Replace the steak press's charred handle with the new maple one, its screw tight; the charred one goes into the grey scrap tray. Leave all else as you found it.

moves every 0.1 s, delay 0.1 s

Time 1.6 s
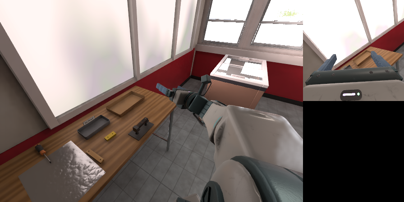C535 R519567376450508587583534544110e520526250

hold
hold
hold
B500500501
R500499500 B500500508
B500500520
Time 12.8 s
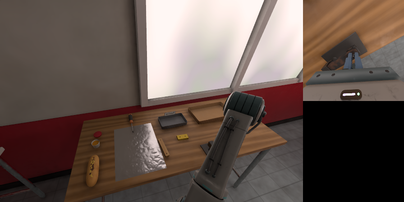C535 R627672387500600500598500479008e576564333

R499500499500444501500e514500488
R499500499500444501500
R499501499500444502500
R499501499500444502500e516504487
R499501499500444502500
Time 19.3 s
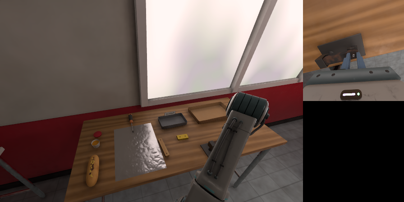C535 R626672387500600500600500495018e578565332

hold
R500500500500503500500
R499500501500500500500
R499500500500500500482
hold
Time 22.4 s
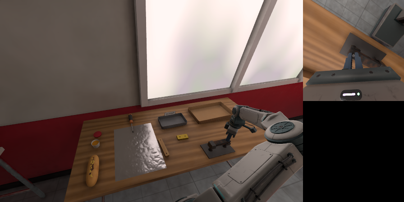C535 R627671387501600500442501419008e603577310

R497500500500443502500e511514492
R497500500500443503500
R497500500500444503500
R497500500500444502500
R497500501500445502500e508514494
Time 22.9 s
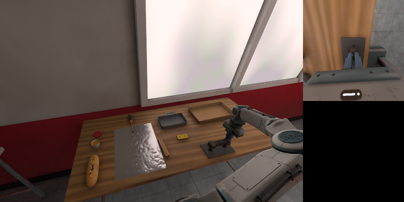C535 R627671386501600500541499409008e608583306

R497500501500463502500
R497500501501485501500
hold
R497500501500500501500
hold
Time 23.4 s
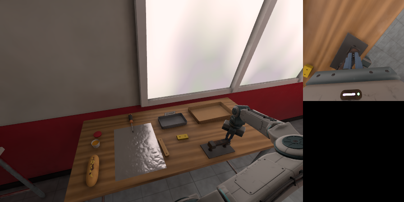C535 R627671387501600500577499436008e610586304

hold
R499500500500500500500
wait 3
R500500500500500500500
hold
hold
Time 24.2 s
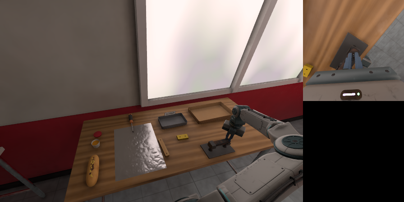C535 R627671386501600500577499436008e610586305

hold
hold
R500500500500500500510
hold
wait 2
R499500500500512500500
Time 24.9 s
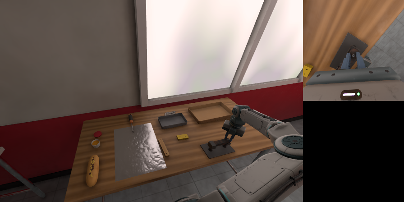C535 R627671386501600500577499436018e610586305

R498500500500534500500
R498500500500550499500e494490505
R499500500500555499500
R500500500500556499500
R501500500500556499500e493490506
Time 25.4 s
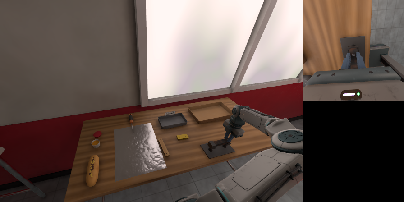C535 R626671387500600500503500400018e607581307

R500500499499556499500
R500500499499556498500
R500500500499556498500e491490508
R500500500500556499500
R501500499500556499500
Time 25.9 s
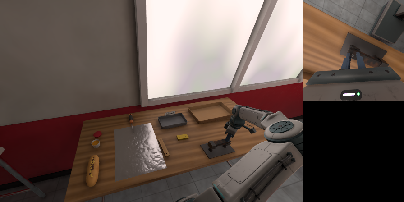C535 R626671387500600500421500439018e603576310

R501500499500556499500
R500500501500556499500e490492508
R500500500499556499500
R500500500499556499500
R500500500500556498500e488492509
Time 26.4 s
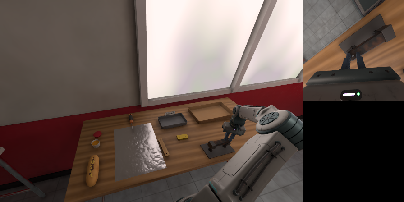C535 R626671387500600500407500538018e597571315

R500500500500556498500
R501500499500556499500
R501500500500556499500
R500500500500556499500e489495510
R500500500500556499500
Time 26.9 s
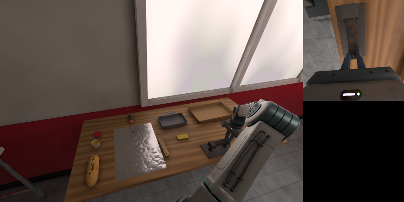C535 R627671387500600500487500599018e590567321

R500500500500556499500
R500499500499556499500
R500499500499556499500e488498511
R500500500500556499500
R500500500500556499500
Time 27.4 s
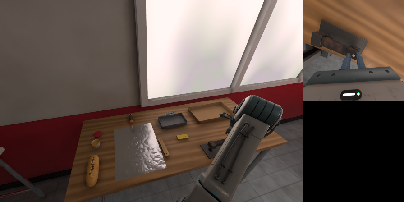C535 R627671387500600500579500561018e583565327

R500499500500556499500
R500500500500556499500e487499510
R500500500500545499500
R500500500500523499500
hold
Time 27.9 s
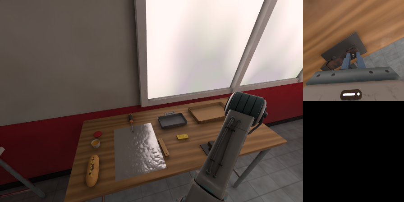C535 R626671387500600500596500474018e576564332

hold
R500500500500500500482
R500500500
hold
hold
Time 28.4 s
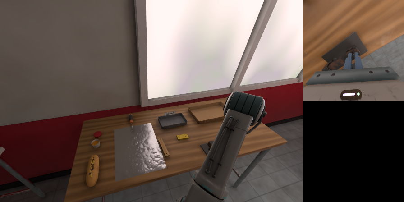C535 R626671387500600500596500472008e576564333

R500500500500497500500
R500500500500479500500
R500500500500457501500
R500500500500446501500e516501487
R500500500500444501500
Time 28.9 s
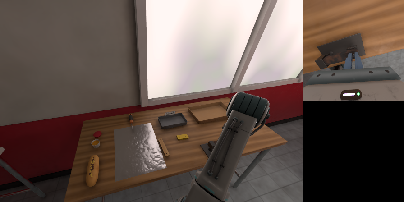C535 R626671387500600500599500514008e578564331

R500500499500444502500
R499500499500444502500
R499500499500444501500e514503488
R499500499500444501500
R499500499500444502500
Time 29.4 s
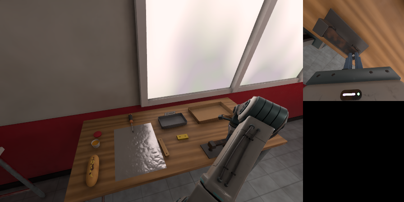C535 R627671387501600500528500596008e587565323

R499500499500445502500
R499500499500444501500e515506489
R498500499500444501500
R498500499500444502500
R498500499499444502500e514509489
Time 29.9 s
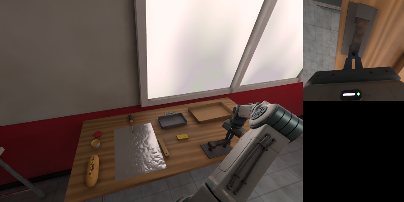C535 R627671387500600500431500572008e593568317

R498500499499444501500
R498500499500444502500
R498500499500444502500
R498500499500444502500e513512490
R498500499500444502500
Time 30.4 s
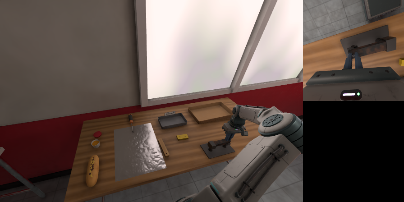C535 R627671387501600500401501486008e599572313

R498500499500444502500
R498500499500444501500
R498500499500444501500e511512492
R498500499500444502500
R498500500500444502500
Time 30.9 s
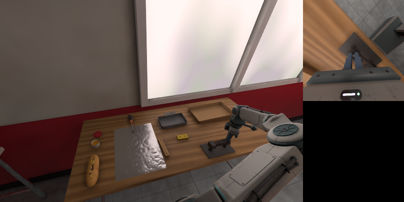C535 R627670387501600500462501407008e604578308

R498500500500444502500e509513494
R498500500500444502500
R498500500500444502500
R498500500500446502500e507513495
R498500500500465501500
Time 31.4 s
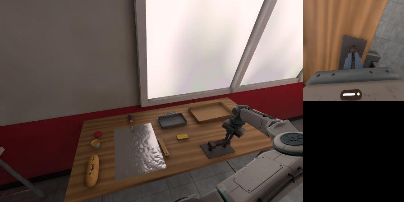C535 R627670386501600500568499427008e610585305

R498500501500486501500
hold
hold
R498500501500501500510
hold
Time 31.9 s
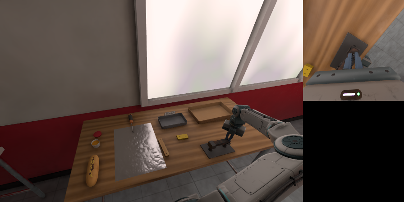C535 R627670386500600499577499436008e610586305

hold
hold
R500500499500503500500
R500500499500521500500
R500500500500542499500e496493502
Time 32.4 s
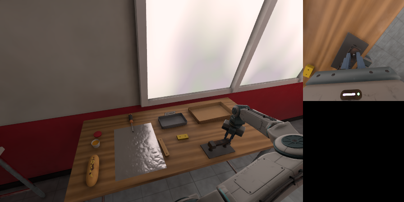C535 R626670386500600499573499431018e610586305

R500500500500554499500
R500500500500556499500
R500500500500556498500e492488506
R500499500500556498500
R500500499500556499500
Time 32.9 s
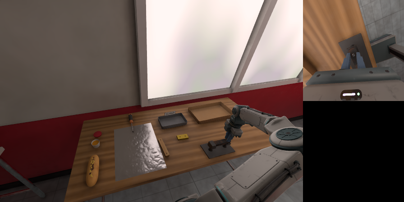C535 R626671387500600500482500402018e607581307

R500500500500556499500e491489507
R500500500499556499500
R500500499499556499500
R500499500500556499500e491491507
R500500500500556499500
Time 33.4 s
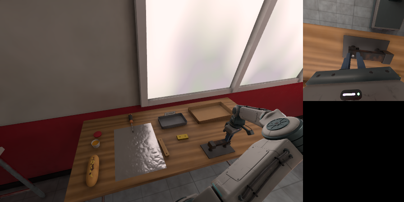C535 R626671387500600500403500476018e600573312

R501500499500556499500
R500500500499556498500e488491510
R500500500499556499500
R500500500500556499500
R500500500500556499500
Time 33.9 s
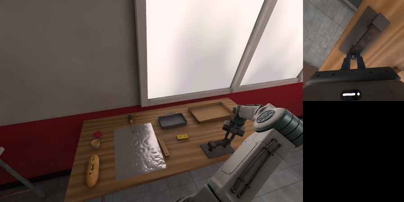C535 R627671387500600500424500565018e595570316

R500499500500556499500e488494510
R501500500500556499500
R501500500500556499500
R499499500499556499500e488495510
R499500500499556499500
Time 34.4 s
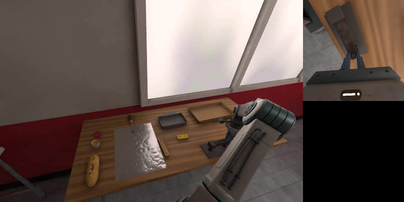C535 R627671387500600500518500598018e588566322

R501500499500556499500
R501500500500556498500
R500499500499556499500e487498511
R499500501500556499500
R500500500500556499500
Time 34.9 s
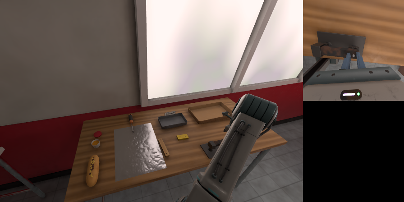C535 R627671387500600500594500533018e581565328

R500500500500553499500e488500510
R500499500500534499500
R501500500500513500500
R500500500
hold
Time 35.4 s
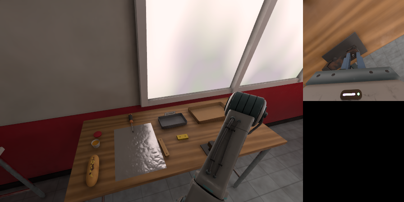C535 R627671387500600500596500472018e576564332

hold
hold
R500500500500500500482
hold
hold
hold
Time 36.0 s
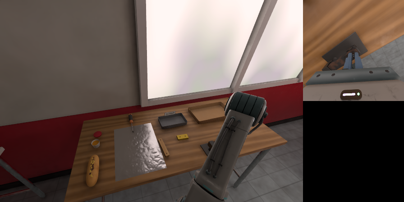C535 R626671387500600500596500472008e576564332

R500500500500489500500
R500500500500468500500
R500500500500451500500
R500500500500445501500e515501487
R500500500500444501500
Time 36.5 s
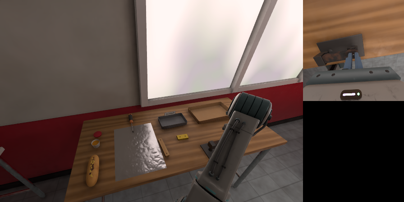C535 R627671387501600500597499524008e579564330

R499500500500444502500
R499500499500444502500
R499500499500444501500e515503487
R499500499500444501500
R499500499500444502500
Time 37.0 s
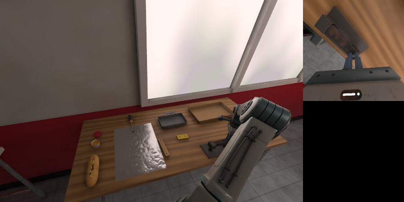C535 R627671387501600500528500596008e586565324

R499500499500444502500
R499500499500444502500e514507489
R499500499500444501500
R498500499500444501500e514508489
R498500499499444501500
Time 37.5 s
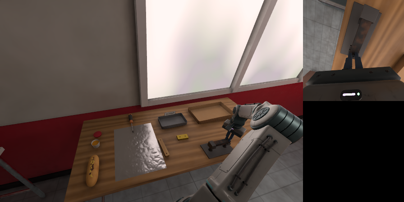C535 R627671387501600500431500572008e593568318

R498500499499444502500
R498500499500444502500
R498500499500444502500e514511489
R498500499500444502500
R498500499500444502500
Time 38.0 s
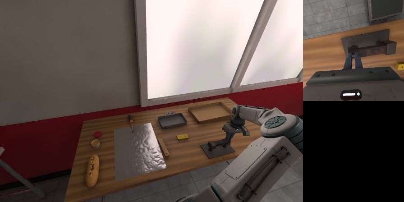C535 R627671387501600500403501476008e600573312

R498500499500444502500
R498500500499444502500e511514492
R498500500500444502500
R498500500500444502500
R498500500500444502500
